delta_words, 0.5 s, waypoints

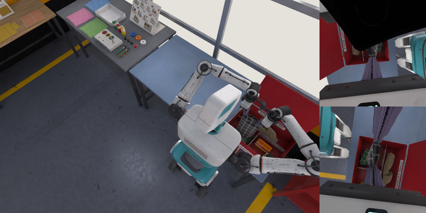R 558 1226 517, -14 98 16, 71 -2 70, 3. L 488 1197 590, 11 99 -9, -71 2 -70, 3. Base. Camera 1489, -7 87 48, 100 8 0

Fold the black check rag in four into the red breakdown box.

R right 35 up 37 away 36 tipaway 3 tipright 3 close 2 L right 35 up 38 away 38 tipaway 3 tipright 3 open 3 B500500500
